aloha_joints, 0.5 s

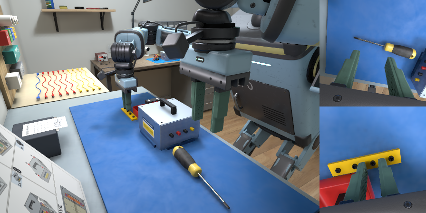R joints 136 47 -109 102 -81 81 53, 524 -253 41, 0 0 -100, -1 -100 0, 19. L joints 142 38 -92 88 -73 102 -129, 544 221 199, 0 0 -100, 0 -100 0, 40. Torso joints 355. Base. Camera 773 461 365, -44 -80 -40, -87 49 -1
[2.480, 0.668, -1.610, 1.536, -1.282, 1.773, -2.255, 0.37, 2.376, 0.819, -1.897, 1.778, -1.419, 1.413, 0.923, 0.17, 0.355, 0.000, 0.000, 0.000]

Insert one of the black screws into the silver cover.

[2.480, 0.669, -1.610, 1.536, -1.282, 1.773, -2.255, 0.37, 2.355, 0.821, -1.903, 1.782, -1.439, 1.393, 0.929, 0.17, 0.355, 0.000, 0.000, 0.000]
